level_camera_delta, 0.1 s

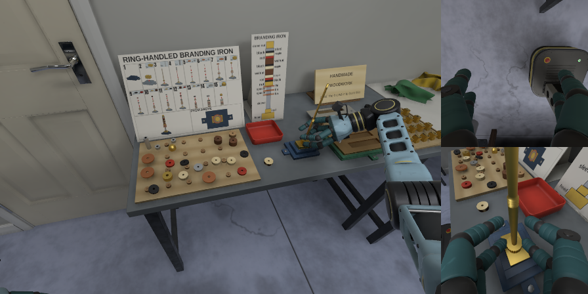R 288 455 507, -84 53 16, 19 0 98, 26, tips 19 -21 131, 19 21 131, -19 17 132, -19 -18 133. L -402 514 37, 0 100 0, 98 0 21, 112, tips 19 66 131, 19 -66 131, -19 -66 131, -19 66 131. Base. Head -12 45. Camera 1302, 0 71 71, 100 0 0

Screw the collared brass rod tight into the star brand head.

R501499501500534500501t500500500i500500500m500491497r500510497 L500500500500500500500 B500500500
